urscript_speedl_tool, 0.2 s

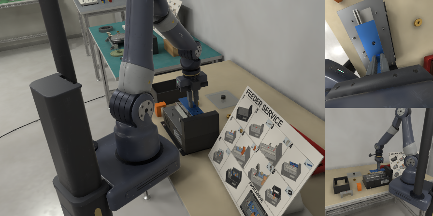R 61 636 1178, 0 100 0, 95 0 31, 11. Base. Camera 1629, -5 48 88, 100 10 0

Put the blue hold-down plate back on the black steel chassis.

speedl(in_tool([0.003, 0.002, 0.014, 0.00, 0.00, 0.00]), a=5)
rq_move(255)
set_base([0.000, 0.000, 0.00])
